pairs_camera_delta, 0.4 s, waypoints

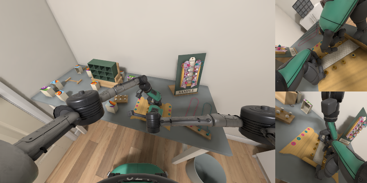R 82 155 564, 3 62 78, 31 -75 58, 32, tips 16 14 109, 16 79 109, 6 43 74, -10 40 66, -21 39 59. L 116 99 658, 1 69 72, -95 -21 22, 0, tips 18 -36 101, 19 -57 102, 6 -44 71, -10 -41 63, -21 -40 57. Base. Head 0 41. Camera 538, 0 -69 -72

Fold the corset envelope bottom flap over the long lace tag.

R: position x=+5 y=-7 z=+16 rotation rx=-2.7 ry=-0.6 rz=+0.5 grip=-1 thumb thumb_x=+0 thumb_y=+2 thumb_z=-1 index index_x=+0 index_y=+0 index_z=+0 middle middle_x=+0 middle_y=+0 middle_z=+0 ring ring_x=+0 ring_y=+0 ring_z=+0 little little_x=-1 little_y=+0 little_z=+0 | L: position x=-3 y=+9 z=+9 rotation rx=-0.2 ry=-0.4 rz=+0.5 grip=+9 thumb thumb_x=+0 thumb_y=+7 thumb_z=+5 index index_x=-2 index_y=-7 index_z=+5 middle middle_x=+0 middle_y=+0 middle_z=+1 ring ring_x=+0 ring_y=+0 ring_z=+0 little little_x=+0 little_y=+0 little_z=+1 | base forward=+0 left=+0 turn_left=+0.0
